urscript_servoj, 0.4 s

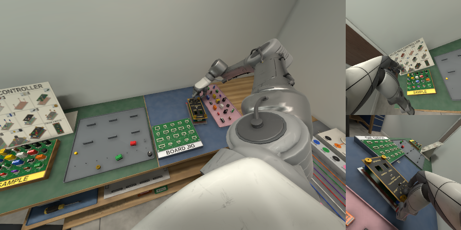R joints 57 83 -111 56 -6 65 51, 519 -615 57, 1 0 -100, 30 95 0, 14, tips 16 29 122, 18 73 124, 7 47 80, -11 44 71. L joints 51 73 -16 127 73 -99 54, 579 344 418, 0 0 -100, -100 0 0, 104, tips 9 10 133, 25 -112 135, 6 -113 135, -11 -113 131. Torso joints 825. Base. Head -39 48. Camera 116 -52 642, 51 -42 -75, -63 -77 0
servoj([1.0017, 1.4418, -1.9401, 0.9803, -0.1061, 1.1339, 0.8986]) # right
rq_move(221) # right
set_thumb([0.016, 0.029, 0.122]) # right
set_index([0.018, 0.073, 0.124]) # right
set_middle([0.007, 0.047, 0.080]) # right
set_ring([-0.011, 0.044, 0.071]) # right
servoj([0.8980, 1.2815, -0.2827, 2.2099, 1.2715, -1.7328, 0.9419]) # left
rq_move(0) # left
set_thumb([0.009, 0.010, 0.133]) # left
set_index([0.025, -0.112, 0.135]) # left
set_middle([0.006, -0.113, 0.135]) # left
set_ring([-0.011, -0.113, 0.131]) # left
set_torso([0.825])
set_base([0.000, 0.000, 0.0000])
set_head([-0.6860, 0.8436])

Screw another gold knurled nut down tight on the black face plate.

servoj([1.0624, 1.1999, -2.0190, 0.5622, -0.3734, 1.6324, 0.3788]) # right
rq_move(220) # right
set_index([0.017, 0.073, 0.124]) # right
servoj([0.8970, 1.2832, -0.2802, 2.2125, 1.2738, -1.7332, 0.9434]) # left
set_base([0.000, 0.000, -0.0002])
set_head([-0.6842, 0.8436])
